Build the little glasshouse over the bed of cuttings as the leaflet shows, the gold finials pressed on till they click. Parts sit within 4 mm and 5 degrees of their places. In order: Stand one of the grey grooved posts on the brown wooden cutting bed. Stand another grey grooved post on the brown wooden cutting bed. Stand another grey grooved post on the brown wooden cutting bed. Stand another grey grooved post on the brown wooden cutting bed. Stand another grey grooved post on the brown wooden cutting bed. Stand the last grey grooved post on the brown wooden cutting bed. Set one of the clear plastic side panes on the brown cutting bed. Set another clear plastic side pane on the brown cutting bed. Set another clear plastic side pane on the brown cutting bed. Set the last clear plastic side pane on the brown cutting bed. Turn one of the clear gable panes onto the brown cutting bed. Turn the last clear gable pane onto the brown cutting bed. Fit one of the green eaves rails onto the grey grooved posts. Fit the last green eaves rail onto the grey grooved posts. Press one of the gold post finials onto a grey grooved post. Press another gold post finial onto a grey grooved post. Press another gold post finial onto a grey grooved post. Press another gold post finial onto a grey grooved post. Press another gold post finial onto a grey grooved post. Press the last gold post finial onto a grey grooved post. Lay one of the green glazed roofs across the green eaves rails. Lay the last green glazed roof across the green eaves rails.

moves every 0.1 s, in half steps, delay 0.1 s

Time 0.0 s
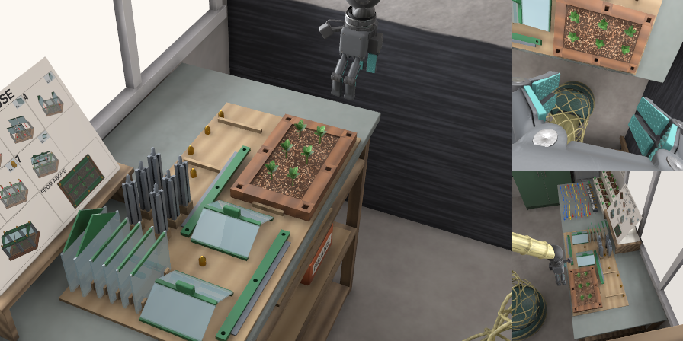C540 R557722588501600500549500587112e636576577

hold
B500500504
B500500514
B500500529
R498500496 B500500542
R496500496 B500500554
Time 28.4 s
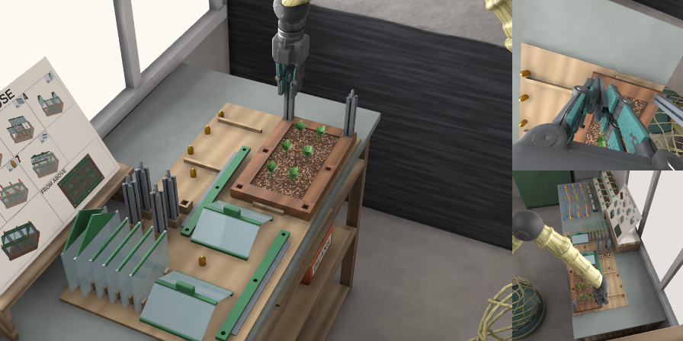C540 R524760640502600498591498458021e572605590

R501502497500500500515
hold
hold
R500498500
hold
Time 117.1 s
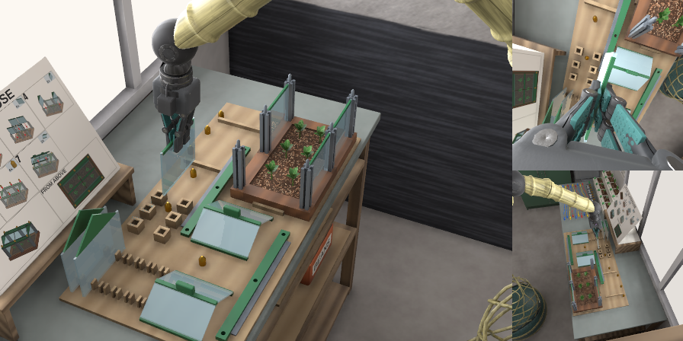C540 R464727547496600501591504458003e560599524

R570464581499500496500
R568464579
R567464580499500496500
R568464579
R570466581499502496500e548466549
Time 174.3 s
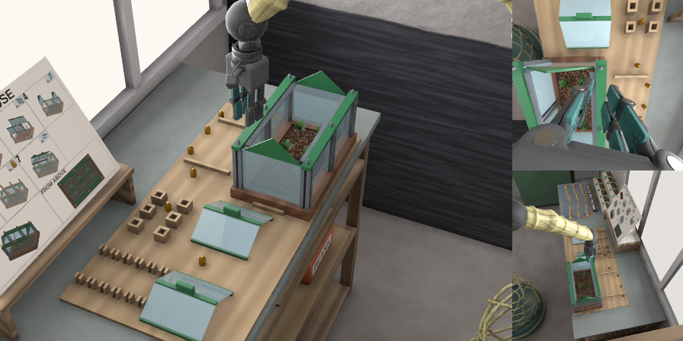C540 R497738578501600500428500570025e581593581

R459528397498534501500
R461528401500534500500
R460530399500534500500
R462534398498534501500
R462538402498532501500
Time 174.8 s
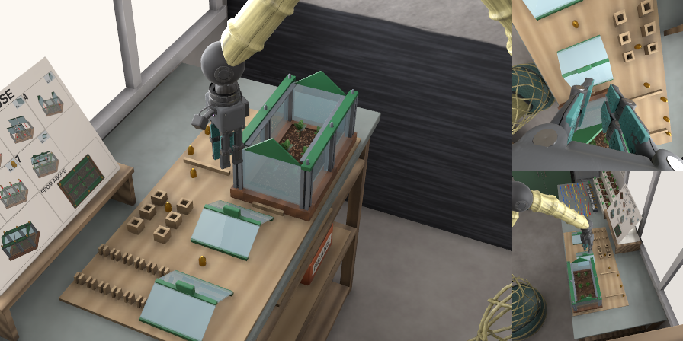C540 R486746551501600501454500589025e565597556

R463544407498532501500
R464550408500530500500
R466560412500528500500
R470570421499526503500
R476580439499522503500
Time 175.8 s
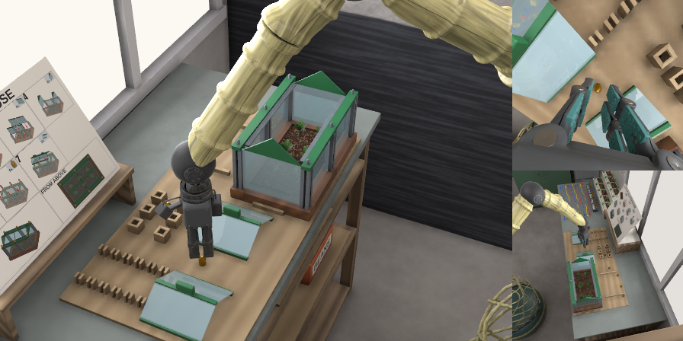C540 R473778517502600500491500600025e542622522

R501500502500500500500
hold
R500502500
R500512500
R500524500
R500532500
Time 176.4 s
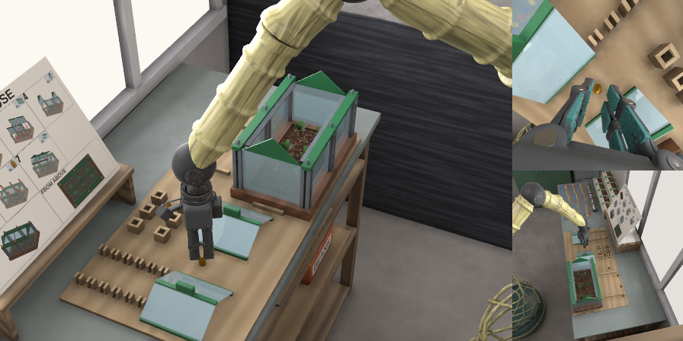C540 R473779518501600500491500600025e541624522

R500534500501502502500
R500526500
R502518499
R500508500
hold
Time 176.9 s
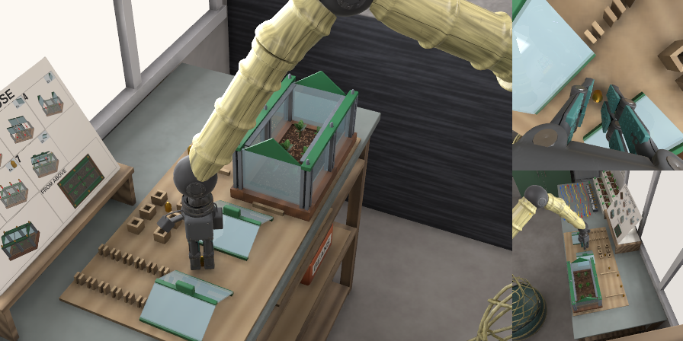C540 R473787518501600501492499600025e539629522

hold
R502500499500500500475
hold
hold
hold
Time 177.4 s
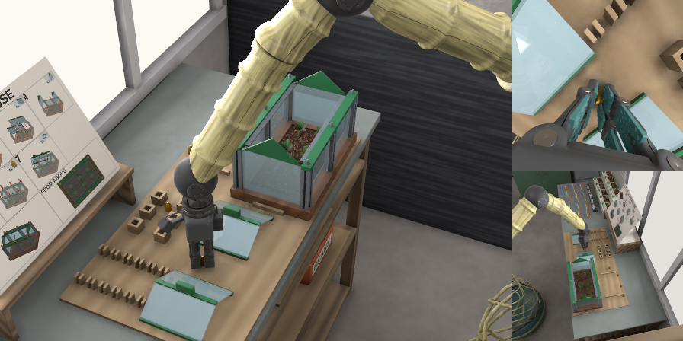C540 R473787518501600501492499600011e538630522

hold
hold
R500484500
R503466501
R513442508500502500500
R526428516500506500500
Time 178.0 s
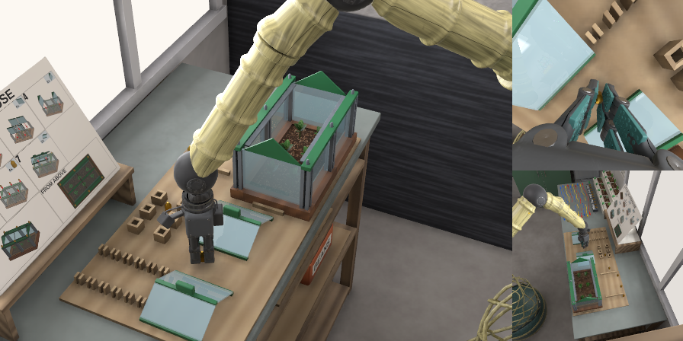C540 R473783518501600501492499600010e540627522

R544422528499512498500
R558424538501516497500
R566430544501518497500
R572436545501518497500
R576440547502518499500
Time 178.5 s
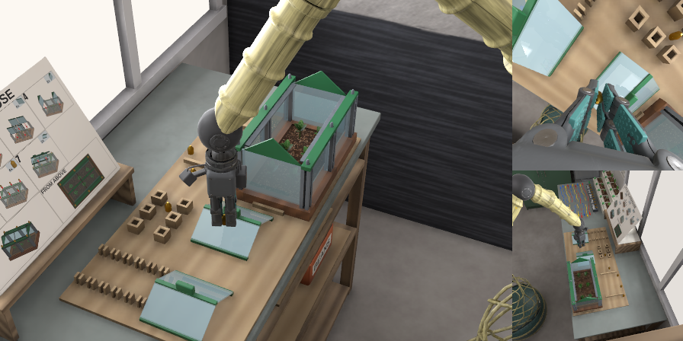C540 R487763527501600500505500600010e553608526

R577444549500520500500
R577444549499520498500
R578444551501520497500
R578444551501520497500
R577446549501520497500
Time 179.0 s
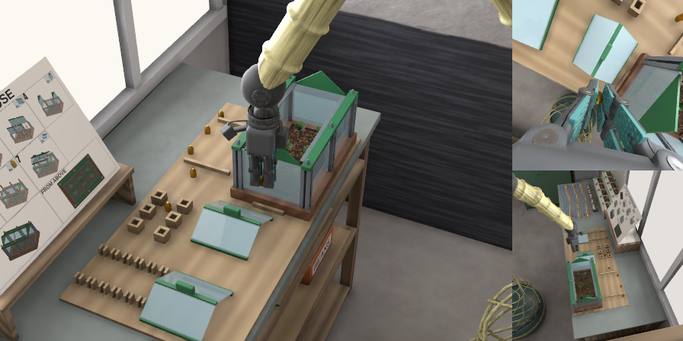C540 R508747540501600500523500597010e570590532

R577450549502520499500
R578458551502520499500
R568480543499518498500
R552504534499514498500
R529526521502510499500
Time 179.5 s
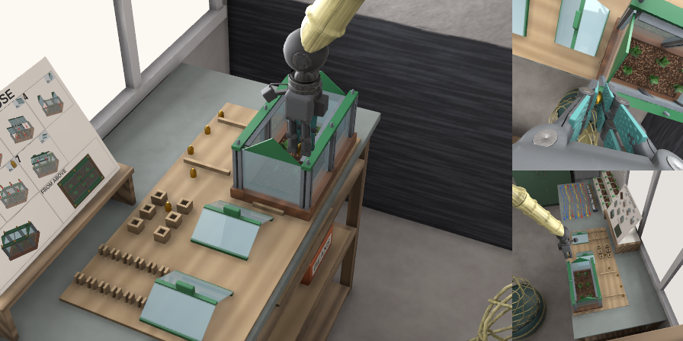C540 R528738553501600499540501592010e587577538

R511532509
R504522502
R502506499
hold
hold
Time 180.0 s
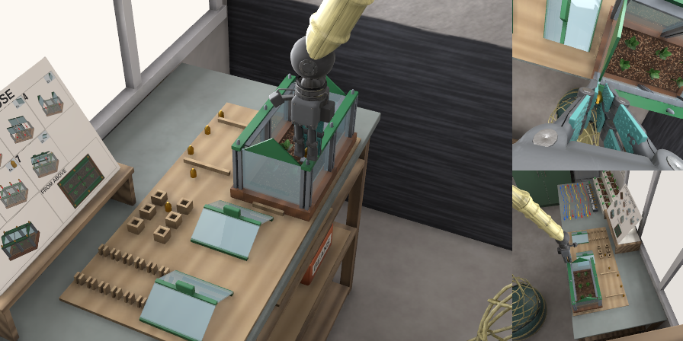C540 R531743555501600500543500590010e585579539

hold
R500504500499500498500
R502508499
R501512497
R499512498
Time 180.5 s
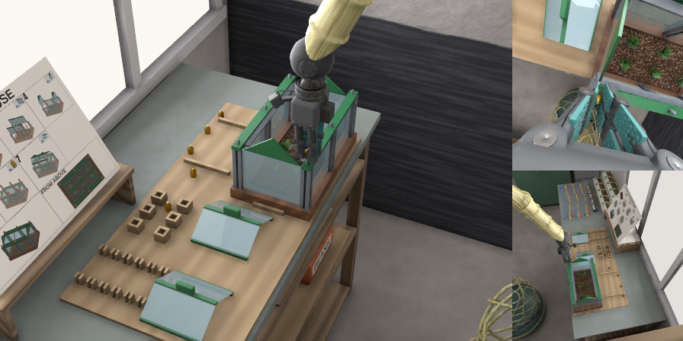C540 R531744554502600499543500591010e584580540

R500510500
R502510499
R502510499
R500510500
R500508500
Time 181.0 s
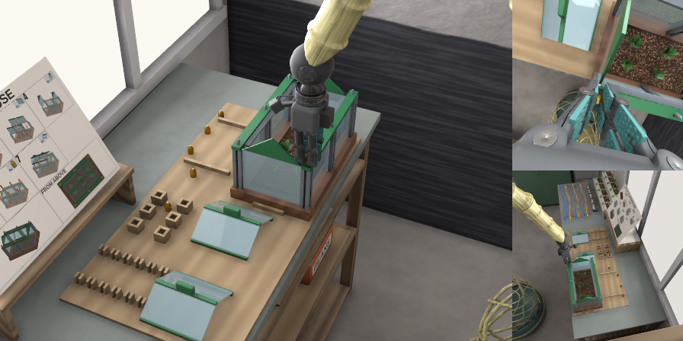C540 R531747554502600499543500590010e581581540

R500508500
R502508499
R502512499
R500514500
R500518500
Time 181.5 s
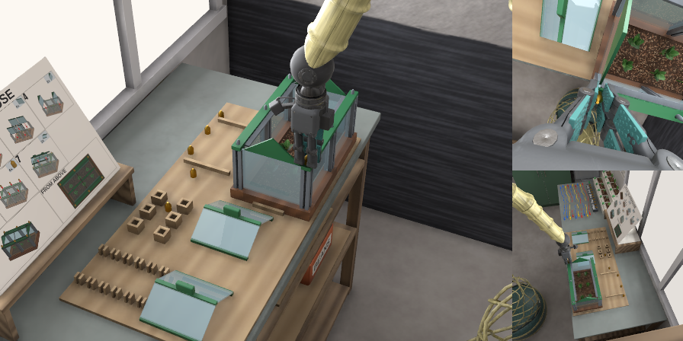C540 R531748554501600500543500590010e580582540

R500500500
hold
hold
hold
hold
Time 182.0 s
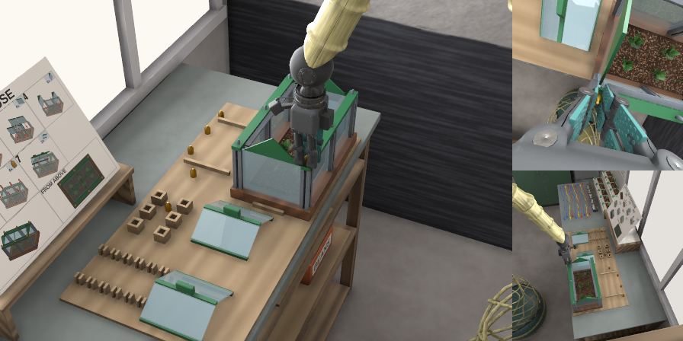C540 R531748555502600499543500590010e580582541

hold
R500500500500500500514
hold
hold
R501500497
hold
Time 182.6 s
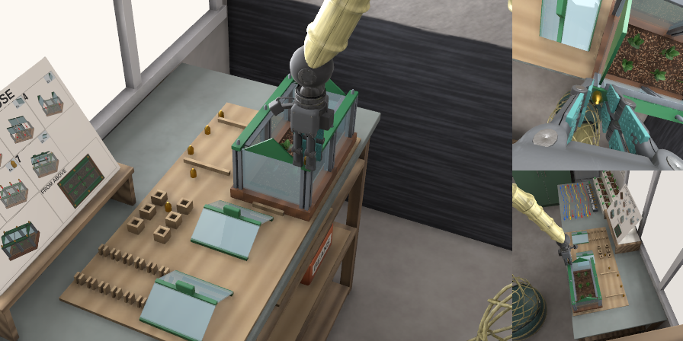C540 R531748555502600499543500590024e580582541

hold
R500500500
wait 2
R500482500
R500462500
R498440501
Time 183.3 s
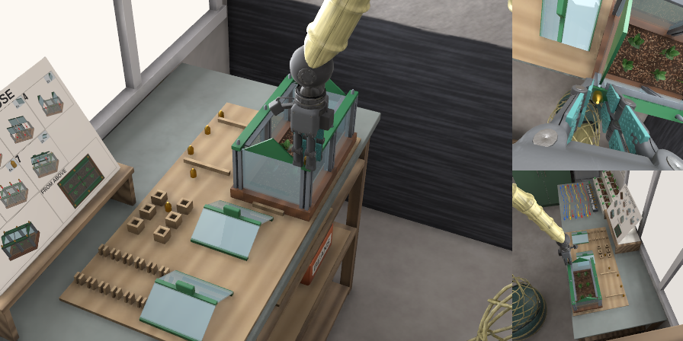C540 R530747554502600499543500590024e581581540

R491430504
R471440515
R450460527
R427484538
R412502545
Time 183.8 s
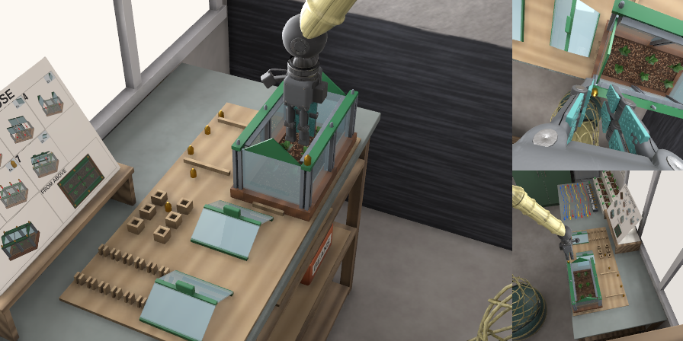C540 R525732558501600499543500590024e590576539

R409516547
R411526546
R412532545
R412534545
R414536544
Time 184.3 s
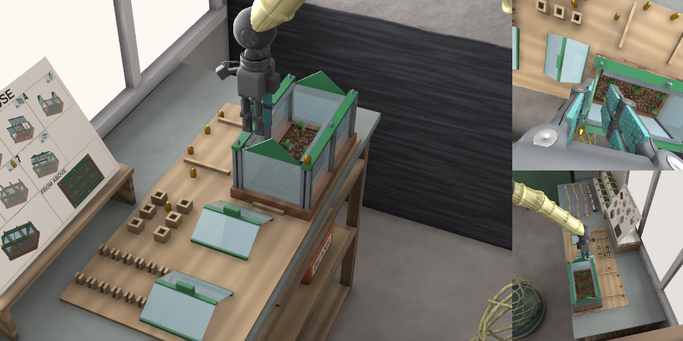C540 R501736570502600499543500590024e574587547

R415540546
R417544545
R417548542
R422556538
R427562538
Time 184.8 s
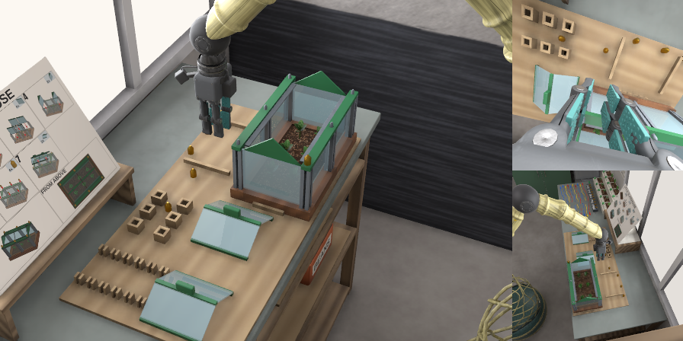C540 R478747583503600499543499590024e557605555

R435572532
R443580527
R459588521
R475588512
R489570505
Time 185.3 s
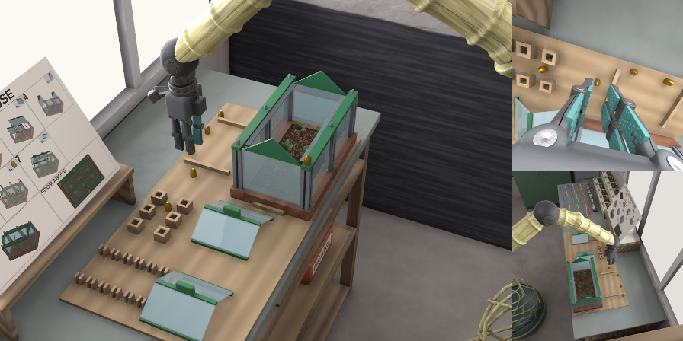C540 R461767592503600499543499590024e542628562

R497546499
R501522497
hold
hold
R503512498
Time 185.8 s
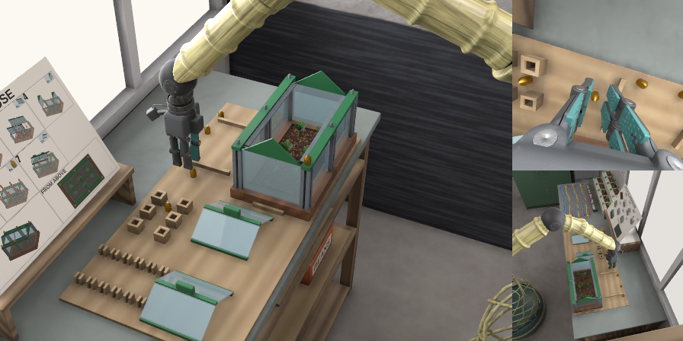C540 R459779593502600500543499590024e538636563

R503524498
R503532498
R500532500
R499526498
R501518497
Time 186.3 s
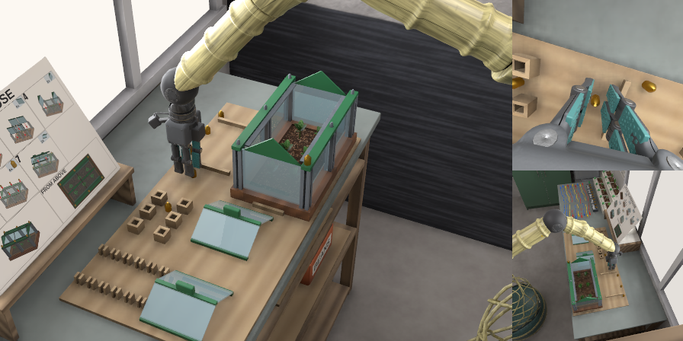C540 R460785592502600500543499590024e537640564

R501508497
hold
R500498500
R500498500501500502476
hold
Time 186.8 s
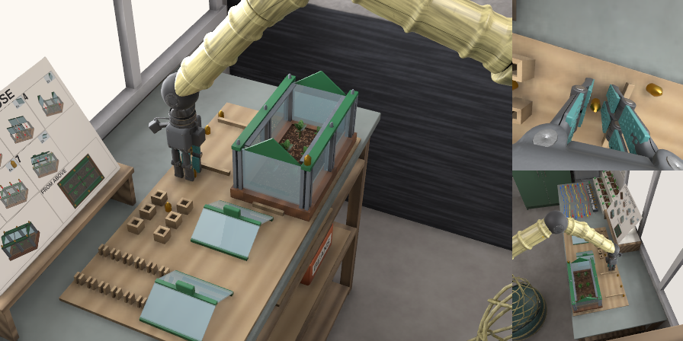C540 R460788592502600500543499590024e536642564

hold
hold
hold
hold
R502484499
R503466498
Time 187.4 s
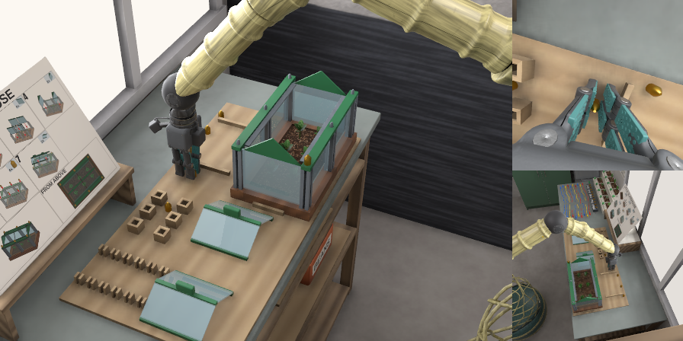C540 R460787592501600500543499590014e536642564

R508442494500502500500
R518426490499504498500
R528412484499506498500
R540408477502510499500
R549410472502512499500
